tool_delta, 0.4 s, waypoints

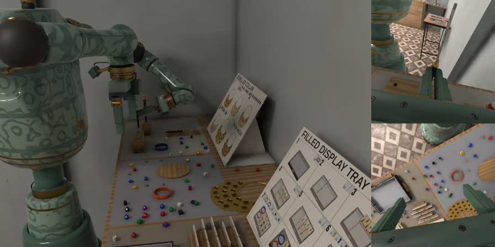R -170 305 929, 0 100 0, 13 0 99, 110. L -211 453 1490, -94 33 -11, -11 0 99, 7. Base. Camera 591, -1 32 95, 100 4 0

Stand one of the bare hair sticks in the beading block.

R500500500 L498499503501500500493 B500500500
